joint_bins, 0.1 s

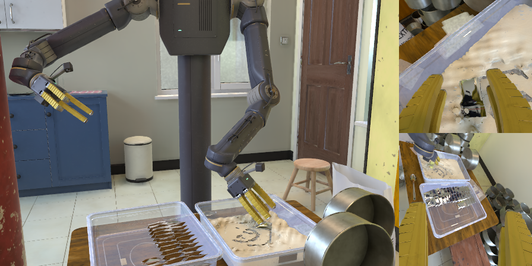R joints 9 64 -23 97 133 -53 96, 540 -386 390, 44 75 -49, 88 -26 39, 110. L joints 31 5 -67 50 141 101 91, 566 193 50, 31 62 -72, 90 -44 0, 68. Camera 1612 -109 530, -98 8 -19, 8 100 -1

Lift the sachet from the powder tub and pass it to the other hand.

128 128 128 128 128 128 128 255 128 127 129 125 128 125 129 155
